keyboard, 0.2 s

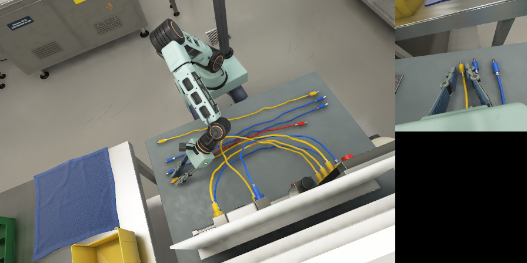R -252 911 262, -67 64 -38, -50 0 87, 24. Camera 934, -17 88 44, 98 19 0

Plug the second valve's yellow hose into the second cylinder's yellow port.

> x23
